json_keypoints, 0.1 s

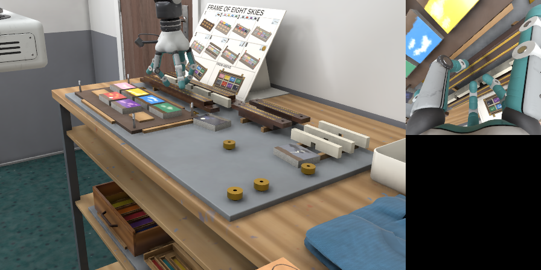R 609 235 69, 7 -1 -100, 100 -5 7, 41, tips 0 -28 147, 112 -36 130, 16 23 146, -17 23 147, -112 -37 129. Base. Camera -13 -855 369, 51 78 -36, 83 -55 0
{"arm": {"points": [601.0, 235.7, 188.9, 579.2, 236.6, 67.0, 639.8, 233.3, 71.3], "thumb": [0.0, -28.5, 146.6], "index": [111.6, -36.3, 130.3], "middle": [16.5, 22.9, 146.4], "ring": [-16.8, 23.0, 146.6], "little": [-112.5, -36.5, 129.1]}, "base": [0.0, 0.0, 0.000]}

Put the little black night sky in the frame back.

{"arm": {"points": [598.4, 219.0, 208.8, 570.9, 227.5, 86.5, 641.7, 204.3, 91.7], "thumb": [0.0, -37.5, 146.6], "index": [113.4, -36.3, 128.5], "middle": [21.5, 30.0, 146.4], "ring": [-21.8, 30.0, 146.6], "little": [-112.0, -36.1, 129.8]}}
